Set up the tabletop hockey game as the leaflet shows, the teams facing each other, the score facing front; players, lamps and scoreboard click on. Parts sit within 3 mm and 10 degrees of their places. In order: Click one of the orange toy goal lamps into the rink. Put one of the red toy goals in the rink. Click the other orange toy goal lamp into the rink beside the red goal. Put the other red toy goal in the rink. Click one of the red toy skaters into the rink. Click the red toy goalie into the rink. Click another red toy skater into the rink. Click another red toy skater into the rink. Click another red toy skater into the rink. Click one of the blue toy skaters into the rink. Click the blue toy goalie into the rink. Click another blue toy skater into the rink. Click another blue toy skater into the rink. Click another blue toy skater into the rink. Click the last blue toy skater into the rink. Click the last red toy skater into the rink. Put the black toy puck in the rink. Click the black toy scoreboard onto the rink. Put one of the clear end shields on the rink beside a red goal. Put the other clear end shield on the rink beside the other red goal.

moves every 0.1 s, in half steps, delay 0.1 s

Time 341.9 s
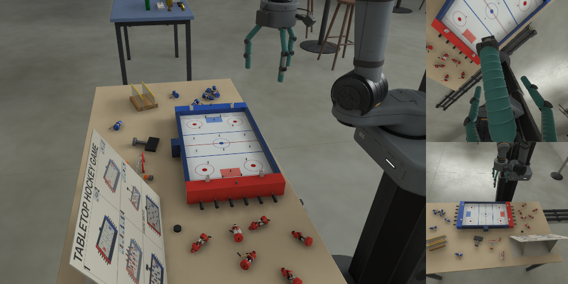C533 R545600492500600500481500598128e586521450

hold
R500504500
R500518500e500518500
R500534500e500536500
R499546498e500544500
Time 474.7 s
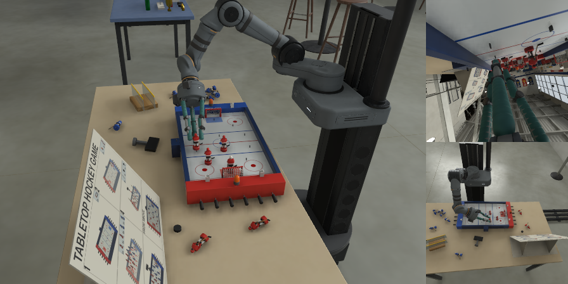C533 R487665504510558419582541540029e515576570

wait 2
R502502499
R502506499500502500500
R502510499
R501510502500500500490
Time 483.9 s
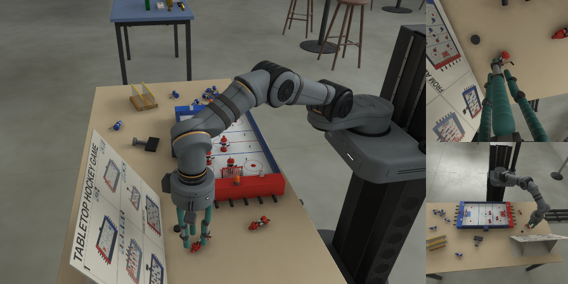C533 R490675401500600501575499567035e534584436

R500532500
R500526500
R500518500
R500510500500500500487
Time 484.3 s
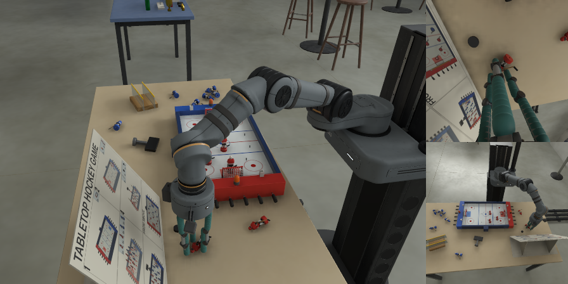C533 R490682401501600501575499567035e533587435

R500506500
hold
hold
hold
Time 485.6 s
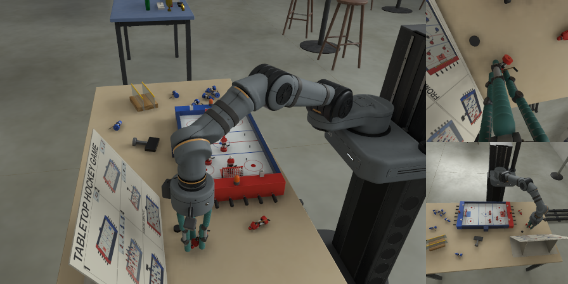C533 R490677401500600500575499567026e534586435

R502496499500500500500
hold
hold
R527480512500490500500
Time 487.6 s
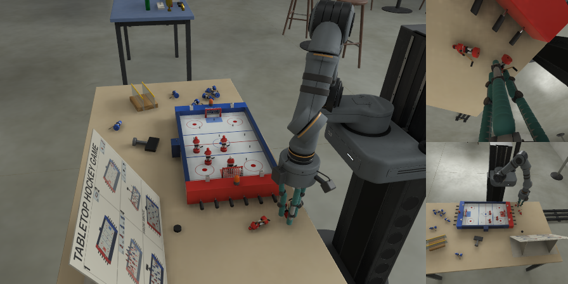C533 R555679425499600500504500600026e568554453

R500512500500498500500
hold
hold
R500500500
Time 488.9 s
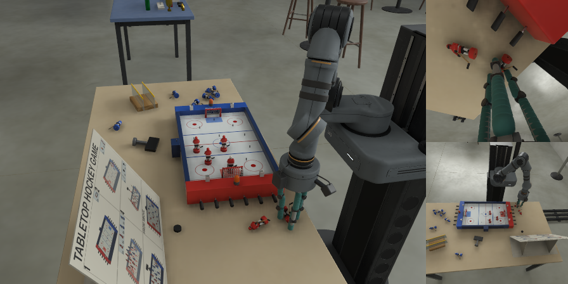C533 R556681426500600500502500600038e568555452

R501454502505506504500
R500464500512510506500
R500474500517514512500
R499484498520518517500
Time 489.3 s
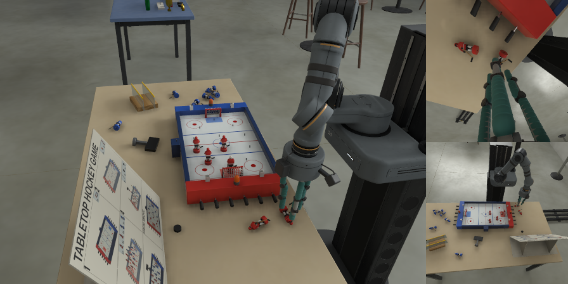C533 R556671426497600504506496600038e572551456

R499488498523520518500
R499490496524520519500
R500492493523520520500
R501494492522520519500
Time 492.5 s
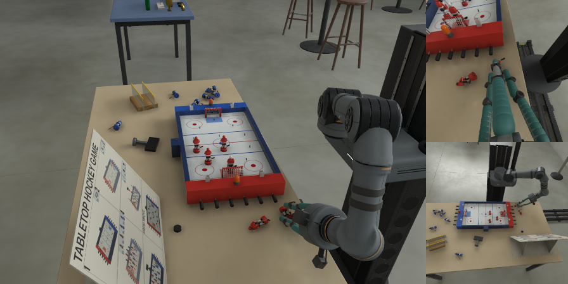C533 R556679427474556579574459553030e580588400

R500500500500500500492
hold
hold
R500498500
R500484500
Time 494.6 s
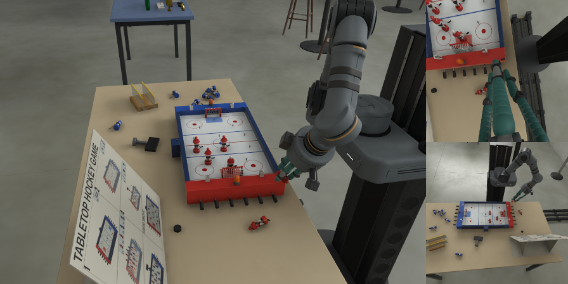C533 R552655445483586547573479565030e577551446

R481482562466504491500
R483484563466504491500
R481486564466504491500
R482490566466504491500e524496632
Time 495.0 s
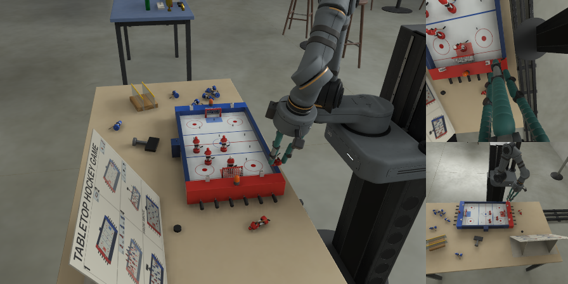C533 R548651459489597522574493567030e579544479

R482492566466504491500e526498621
R482494566463504491500e533500603
R481496564463504491500e532500586
R481498564464504492500e523502568
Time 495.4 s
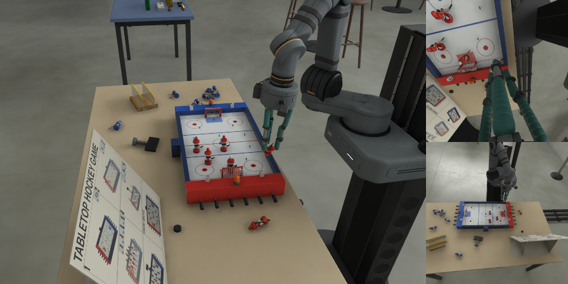C533 R545649474495600495576507564030e586543505

R479500566464504492500e511502554
R479502566462504493500
R479506566462502493500
R479508566465502494500
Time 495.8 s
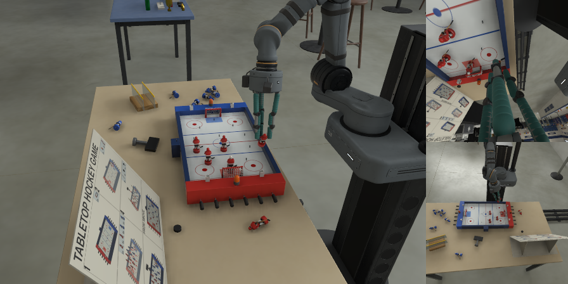C533 R541650488500595468579520558030e589544518

R478512564465504494500
R481518562465504494500
R483526560464502495500
R484536555466502495500
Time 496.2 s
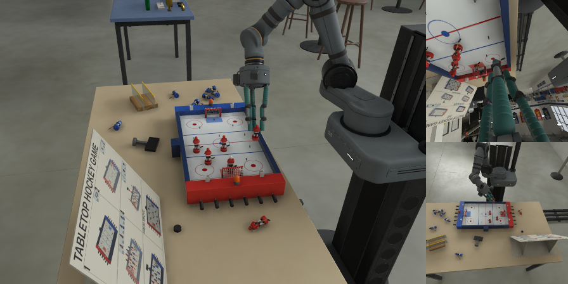C533 R537653502503582443582531549030e578550531

R485542546471504494500
R491544532479502496500
R494542519489502498500
R497530510
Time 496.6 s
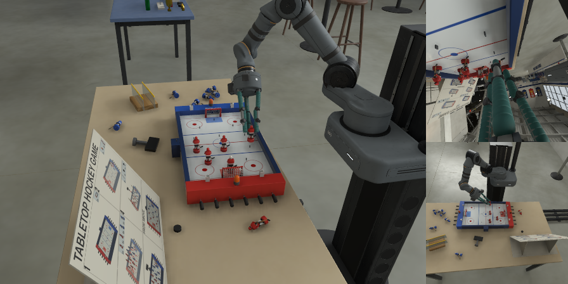C533 R535662511504568427583538540030e565563548

R500518503500500500500
hold
hold
hold
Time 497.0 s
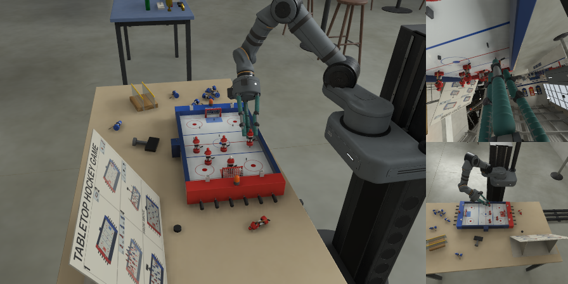C533 R535665512504568427584538539030e562567550

hold
R502502499
R502506499502502499500
R502508499
R502508499
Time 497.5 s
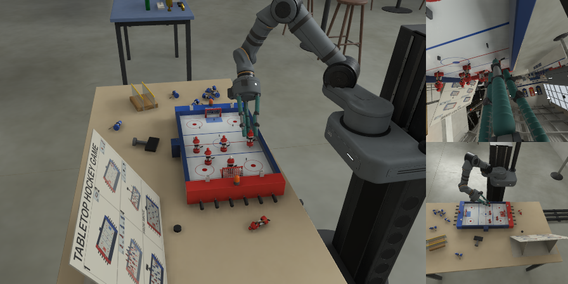C533 R535666512504568427584537539030e562567550

R500510500500500500490
R500510500
R500510500
R500508500
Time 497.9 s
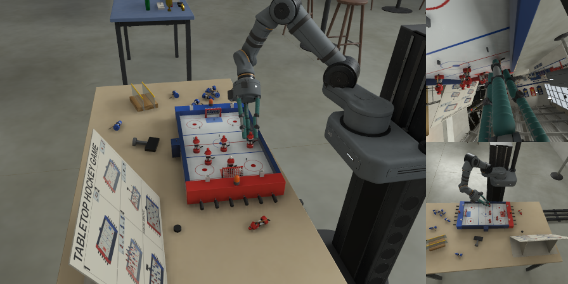C533 R535668512504568427584537539030e561568551

R500506500500500500500
R500510500
R500510500
R500512500
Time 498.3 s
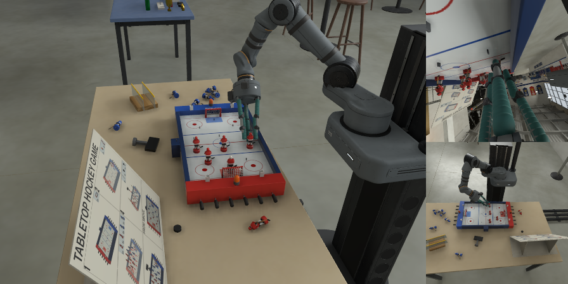C533 R535669512504567426584538538030e561569551

R500514500
R498500501502500499500
R500500500503500500500
hold
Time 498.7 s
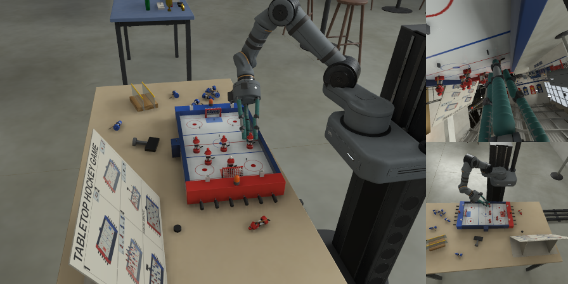C533 R535669512504567426585538538029e560570552

hold
hold
hold
R500500500502500499500
R500498500
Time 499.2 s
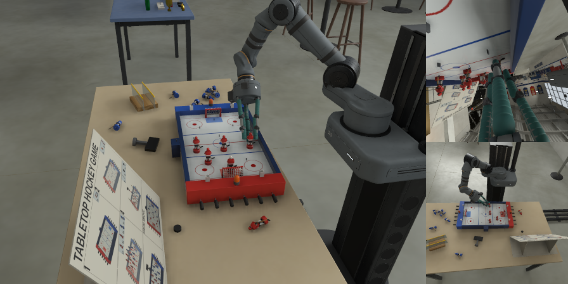C533 R535669512503567426585537538029e561569551

hold
hold
R500498500500500500512
hold
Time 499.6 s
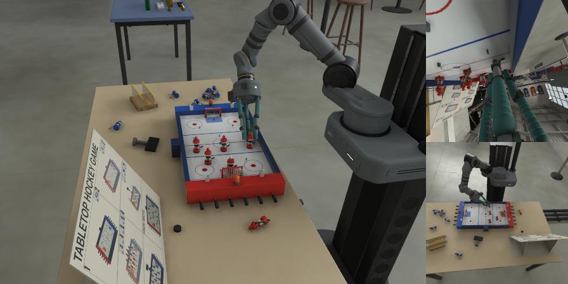C533 R535669512503568427585537538029e561569551

hold
hold
hold
hold
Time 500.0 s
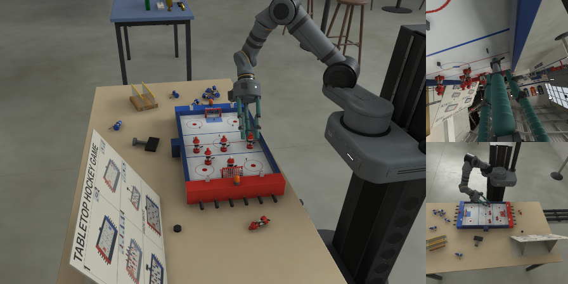C533 R535668512503568427585537538041e561568551

R499494506
R498482517
R498466521
R500452517
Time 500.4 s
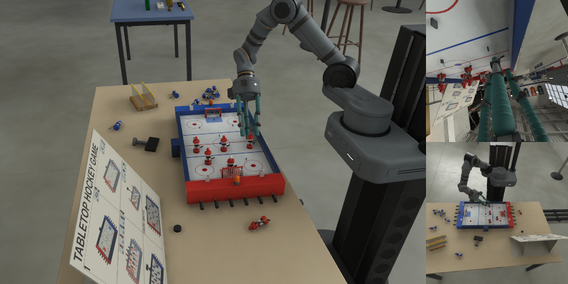C533 R535666514503568427585537538042e562568551

R498442511
R499436506
R500442500
R502458499
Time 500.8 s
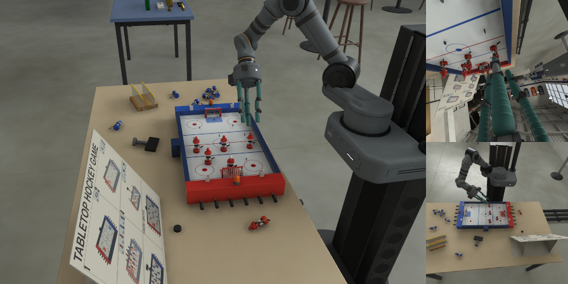C533 R535653516503568427585537538042e568561550

R500476497
R499490498
hold
hold
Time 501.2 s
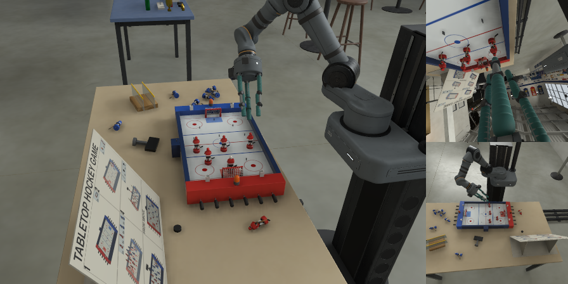C533 R535648516503568427585537538042e571558548

hold
B500498500
B500491500
B500481500
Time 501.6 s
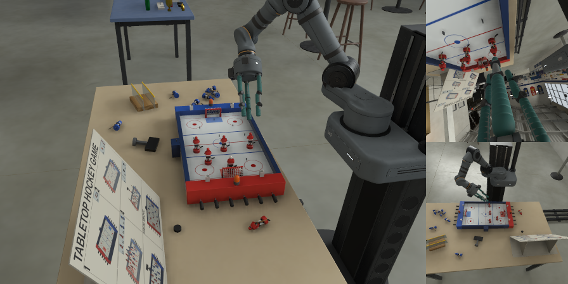C533 R535648516503568427585537538042e571559548

B500471500
B500461500
B500453500
B500447500
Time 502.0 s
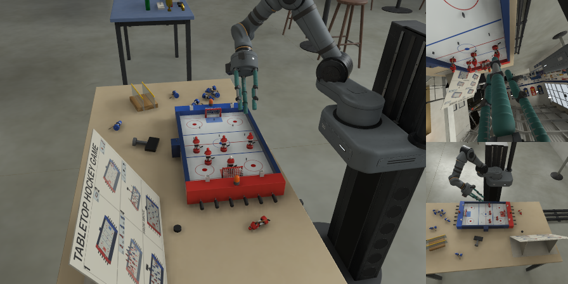C533 R532648530503568427585537538042e568559560

B500441500
B500437500
B500434500
B500432500
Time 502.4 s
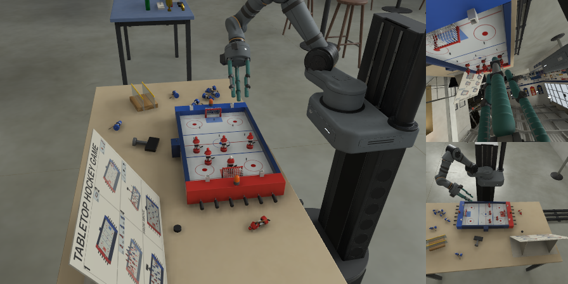C533 R528648556503568427585537538042e564559585

B500432500
B500434500
B500438500
B500443500
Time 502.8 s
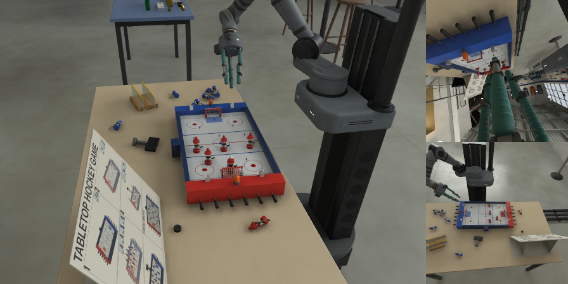C533 R522648585503568427585537538042e558559614

B500448500
B500455500
B500463500
B500472500
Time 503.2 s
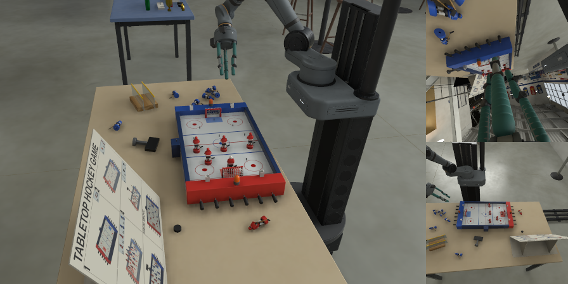C533 R518648607503568427585537538042e554559637

B500482500
B500492500
hold
hold
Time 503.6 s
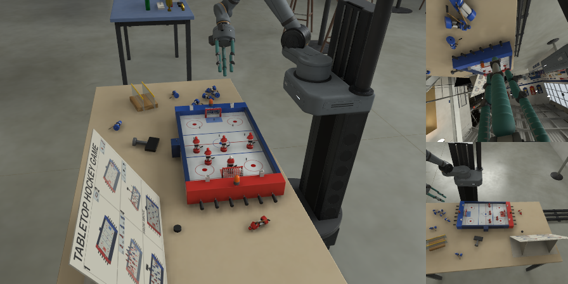C533 R517648614503568427585537538042e553559645

hold
hold
R489498496510504497496
R480496490524508495500
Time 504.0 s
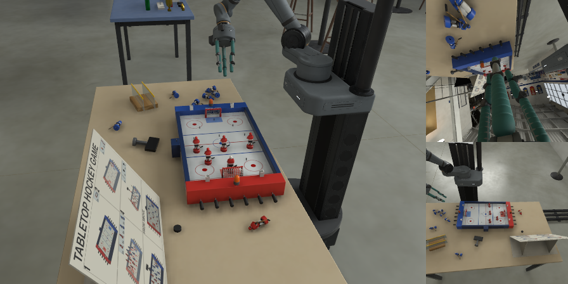C533 R517648613503569427585536538042e553559645

R475498484531510492500
R475502484533510490500
R472508486533510490500
R472510486533510490500
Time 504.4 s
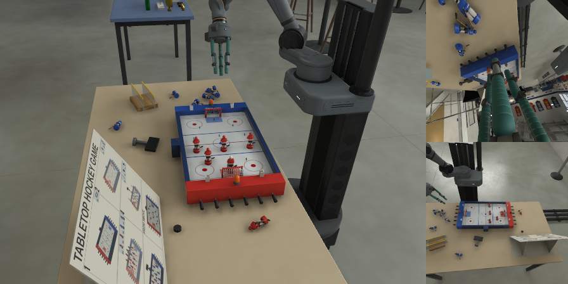C533 R511648610504583444590521538038e553553635

R471510484534510492500
R471512484534510492500
R472514486532510493500
R472514486532512493500
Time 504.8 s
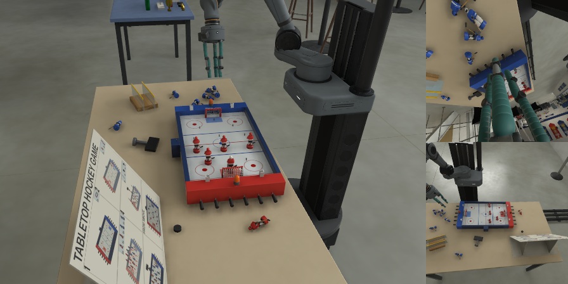C533 R505651607508594466594505535038e550551625

R473514488533512490500
R473516488533510490500
R472516486534510492500
R473516488534510492500
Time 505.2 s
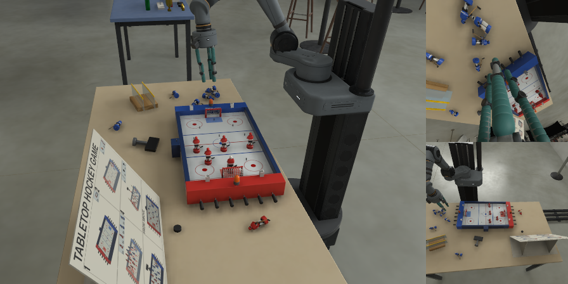C533 R499654605513598488596490526038e542552614

R475516486534510492500
R475518486534510492500
R476518488534510492500
R474518489534512492500
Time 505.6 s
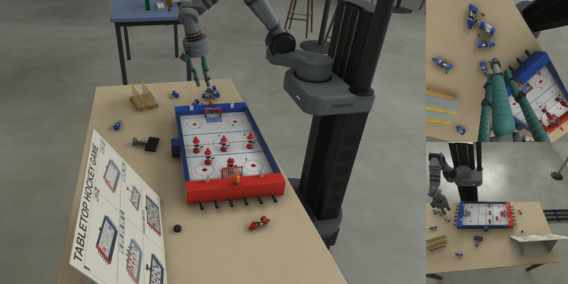C533 R493658602521597512596478515038e530556602

R476518488532512493500
R476520488532510493500
R477522490534508492500
R480524490534510492500
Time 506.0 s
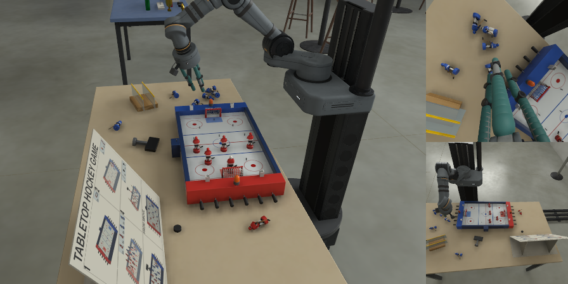C533 R487662600529590532595469500038e518565589

R481524492533510490500
R484526495533508490500
R488528497532508493500
R490526497530508493500
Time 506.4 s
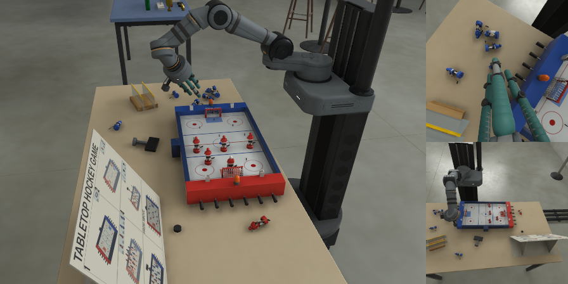C533 R483667598539577550592463484038e506580576

R494520499522506496500
R497514500513504498500
R498506501507502500500
hold
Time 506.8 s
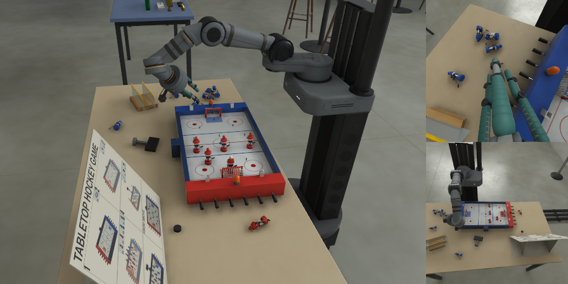C533 R482671598545567559589463475038e500593569

R500500500
hold
R501502502
R504510505500498500500
